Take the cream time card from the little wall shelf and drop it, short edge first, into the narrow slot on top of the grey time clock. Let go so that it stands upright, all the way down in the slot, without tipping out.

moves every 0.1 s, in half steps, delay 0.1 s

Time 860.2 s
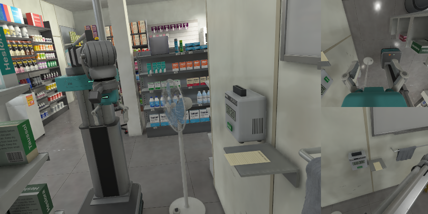C516 R457546397500600500400500501070e447497420

hold
R500500500498498501500
R501500502493494503500
R503498503488488508500
R503498503484484509500
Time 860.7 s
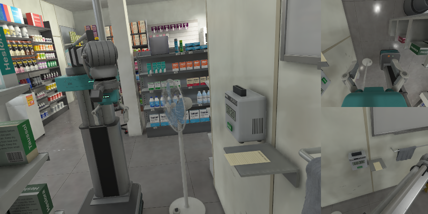C516 R457546397498600496400498498070e448497421

R507496501481480511500
R510492502477478512500
R512490503476476515500
R514488502476476515500
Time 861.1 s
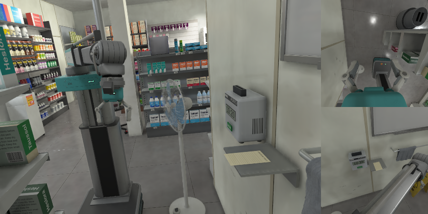C516 R459544398490597478403485482070e453497430

R516486502475476513500
R519484503475476513500
R521480504475476513500
R526478504475476513500
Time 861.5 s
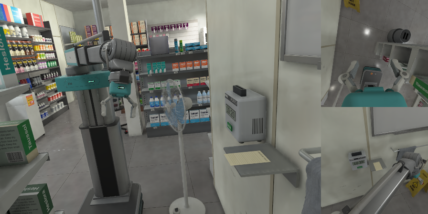C516 R463542398486591461409473470070e457497437

R526476504476476515500
R528474505476478515500
R531472506475476513500
R534472507475476513500
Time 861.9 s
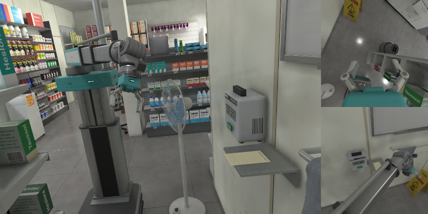C516 R469536399485580443419456461070e462497447

R535470511475476513500
R538468512475476513500
R541466514475476513500
R544466515475476513500
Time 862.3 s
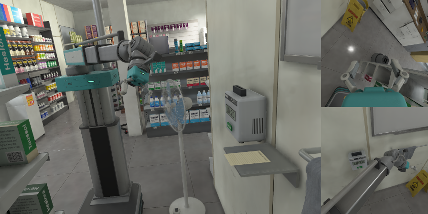C516 R477530401489567427432441456070e467497456

R545466517476476515500
R546464521476476515500
R549462522475476513500
R553462525475476513460
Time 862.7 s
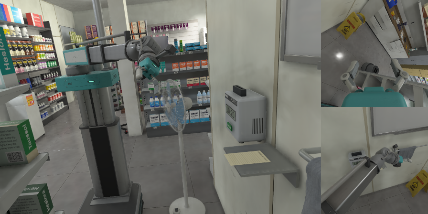C516 R487522405497552414448426457070e473497465

R554464528475476513460
R555464530475476513460
R555462535475476513460
R558462538475474513500
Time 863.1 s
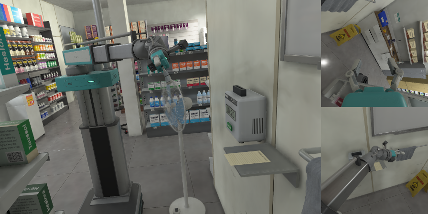C516 R499515411509536407464414464055e478497474

R559464539475474513500
R560464541475476513500
R561466545475476513500
R563466549475476513500
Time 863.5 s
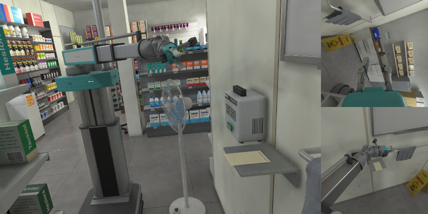C516 R513507420523520405479405475026e483497482

R563468553475476513500
R562468556475476513500
R556472552477478512500
R549478546481480511500
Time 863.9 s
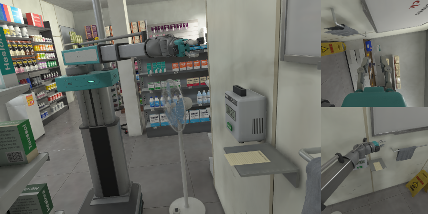C516 R527500431539506408493401490026e488497491

R538484536486486508500
R523488523489490505500
R512494512495494502500
R504498505
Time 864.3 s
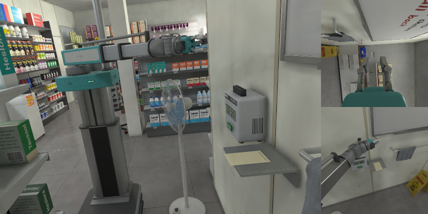C516 R534497438548500412500400500026e492497497

R501498502
hold
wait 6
R500500500
R500504500
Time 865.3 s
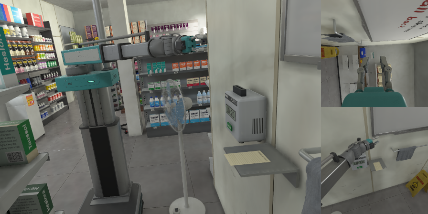C516 R534497438548500412499400500026e492497497

R500512500e500514500
R500522500e500524500
R500532500e500532500
R500540500e500538500
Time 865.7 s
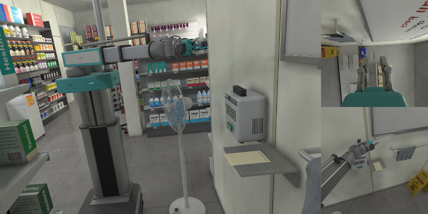C516 R534502438548500412500400500026e492502497

R500546500e500542500
R500554500e500544500
R500554500e500544500
R500552500497500499500e500544500
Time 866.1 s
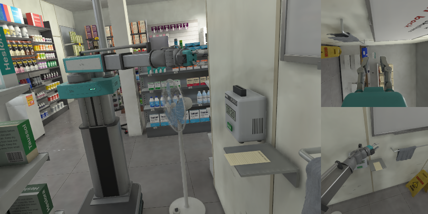C516 R534511438548501412500400498026e492509497

R500550500e500544500
R500550500e500544500
R500548500e500544500
R500548500e500544500
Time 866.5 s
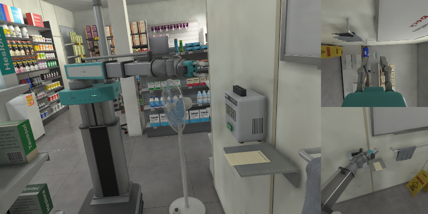C516 R534521438548502412501400498026e492519497

R500548500e498544501
R500548500e498544501
R498550501e498544501
R498550501e498544501
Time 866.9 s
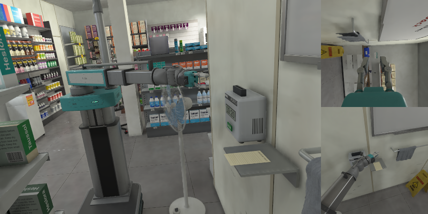C516 R534532438548501412500400499026e492531497

R500552500e500544500
R500550500e500544500
R500548500e500544500
R500550500e500544500
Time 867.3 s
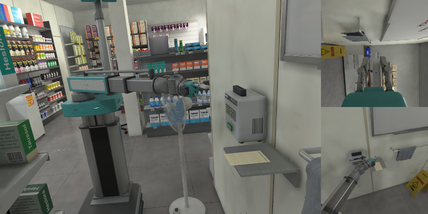C516 R534541438548502412500400498026e492539497

R500548500e500544500
R500548500e500544500
R500550500e500544500
R500550500e500544500
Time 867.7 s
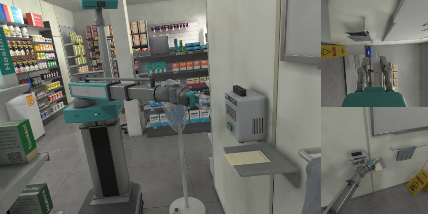C516 R534551438548501412500400499026e492549497

R500550500e500544500
R500548500e500544500
R500542500e500544500
R500534500e500542500
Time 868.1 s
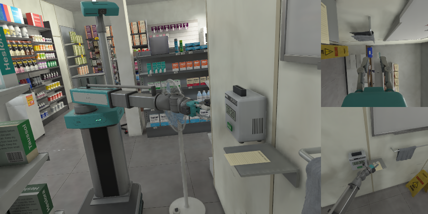C516 R534561438548501412500400499026e492559497

R500526500e500528500
R500514500e500514500
hold
hold
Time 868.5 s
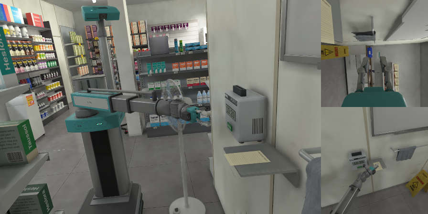C516 R534566438548500412500400500026e492566497

hold
R500504500
R500514500e498514501
R500526500e498526501
R500538500e498536501
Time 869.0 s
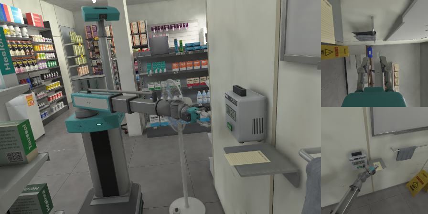C516 R534567438548500412500400500026e492567497

R500548500e498542501
R500558500e498544501
R498556501e498544501
R498550501e498544501
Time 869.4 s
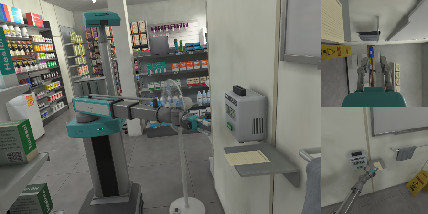C516 R534578438548502412500400498026e492578497

R500550500e500544500
R500550500e500544500
R501548502e500544500
R501548502e500544500
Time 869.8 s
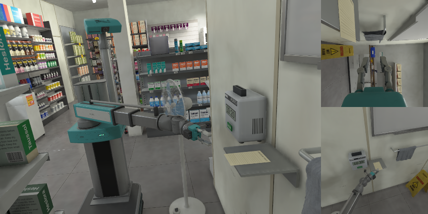C516 R534587438548502412501400498026e492586497

R500550500e500544500
R500550500e499544498
R500548500e500544500
R500542500e500544500
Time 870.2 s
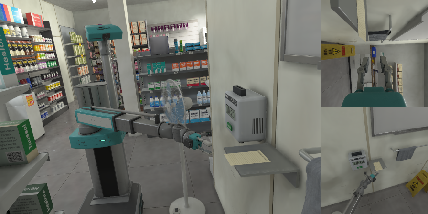C516 R534597438548502412500400498026e492596497

R500530500e500536500
R500514500e500518500
hold
hold
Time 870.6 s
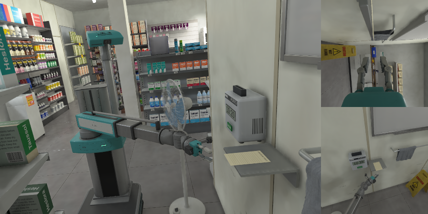C516 R534603438548500412500400500026e492603497

hold
hold
R513500490500502500500
R529500481500504500500
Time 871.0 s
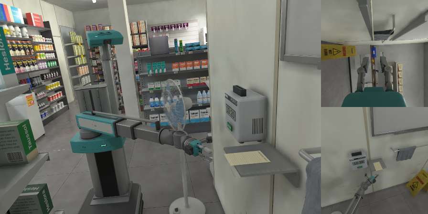C516 R535603438547500412500400500026e493603496

R544500472500508500500
R549500467500508500500
R545500469500508500500
R537498475500508500500
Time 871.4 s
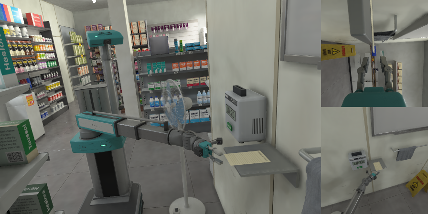C516 R544603432543500410500400500026e502603492

R526498484
R516500491500502500500
R507498495
hold
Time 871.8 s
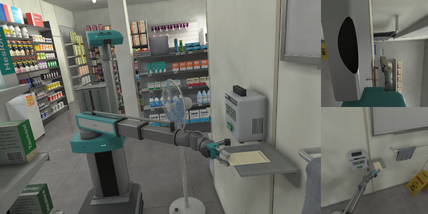C516 R549603428540500408500400500026e509603488

R500500500
hold
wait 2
R500500500500500500487
R500502500501500502474
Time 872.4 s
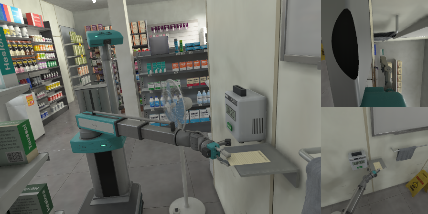C516 R549603428540500408500400500026e510603488

hold
hold
hold
hold
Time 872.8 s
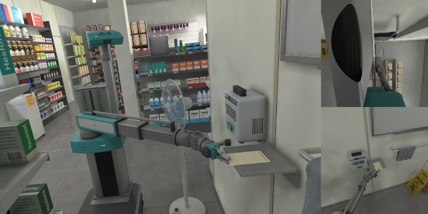C516 R549603428540500408500400500001e510603488

hold
hold
hold
R500496500
R500482500e503484501
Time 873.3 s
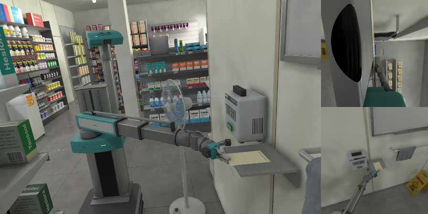C516 R549603428540500408500400500000e510603488

R500464500e503466501
R500452500e503456501
R500448500e500454500
R500450500e500456500
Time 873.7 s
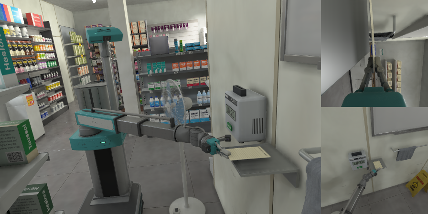C516 R549597428540500408500400500000e510597488

R500458500e500458500
R500474500502500499500e501472502
hold
hold
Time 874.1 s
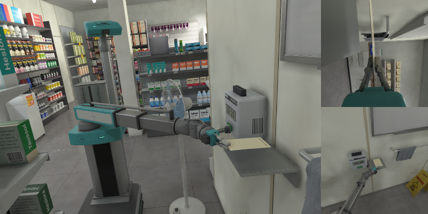C516 R549588428540501408500400499000e510588488

hold
hold
hold
R500496500
R500490500e500490500
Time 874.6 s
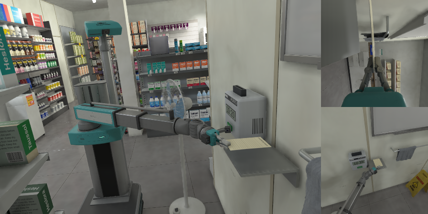C516 R549588428540500408500400499000e510588488

R500482500e500482500
R500476500e500476500
R500470500e500470500
R500462500e501464502
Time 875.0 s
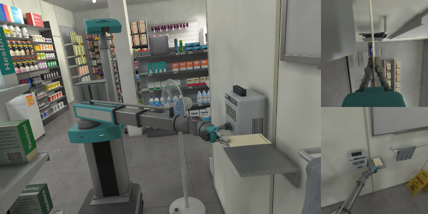C516 R549584428540500408500400499000e510585488

R500456500e501458502
R498452501e501458502
R500446500e501456502
R500442500e500456500
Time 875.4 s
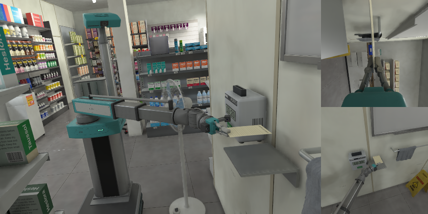C516 R549575428540500408500400500000e510576488

R500446500e500456500
R500448500e500456500
R500450500e500456500
R500450500e501456502
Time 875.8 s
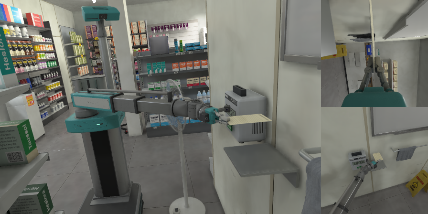C516 R549563428540499408499400501000e510564488

R500450500e501456502
R498450501e501456502
R498450501e501456502
R500450500e500456500
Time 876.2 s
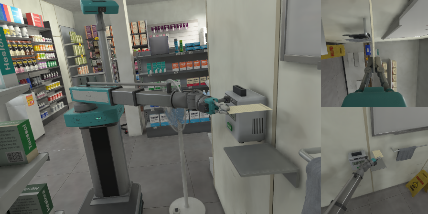C516 R549554428540499408499400501000e510556488

R500448500e502456499
R500448500e500456500
R500448500e501456502
R500452500e501456502
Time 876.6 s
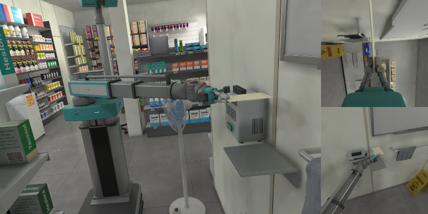C516 R549543428540498408499400501000e510543488

R500452500e501456502
R500448500e501456502
R500448500e500456500
R500448500e500456500
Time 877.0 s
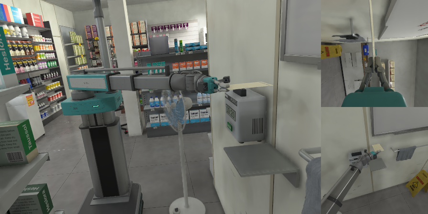C516 R549533428540499408499400501000e510534488

R500448500e501456502
R500450500e501456502
R500450500e501456502
R500450500e501456502
